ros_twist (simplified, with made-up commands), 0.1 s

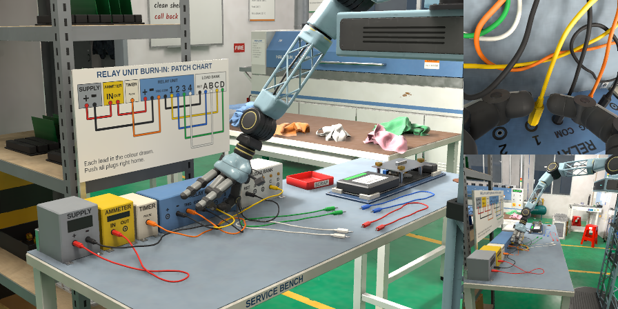R 764 93 41, 18 44 -88, -28 88 38, 12, tips 0 -19 158, 30 121 160, 0 16 160, -30 124 158. Base. Camera -629 1091 571, 78 -59 -21, -61 -79 -1

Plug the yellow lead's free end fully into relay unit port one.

twist: {linear: {x: 0.000, y: 0.000, z: 0.000}, angular: {x: 0.00, y: 0.00, z: 0.00}}
gripper: {position: 0.004}
thumb: {thumb_x: 0.000, thumb_y: 0.014, thumb_z: 0.001}
index: {index_x: 0.000, index_y: 0.000, index_z: 0.000}
middle: {middle_x: 0.000, middle_y: -0.028, middle_z: 0.000}
ring: {ring_x: 0.000, ring_y: 0.000, ring_z: 0.000}
cmd_vel: {linear: {x: 0.000, y: 0.000}, angular: {z: 0.00}}
